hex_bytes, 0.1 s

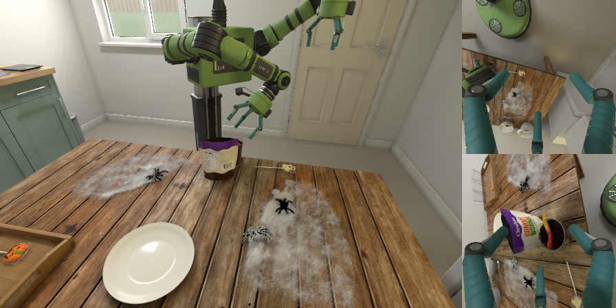R 25 347 725, -64 68 -35, -13 36 92, 102. L 329 96 854, 0 100 0, 84 0 54, 102. Camera 1253, 0 53 85, 100 0 0

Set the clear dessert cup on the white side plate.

8007F87FD80780A80D011800800800800800800000
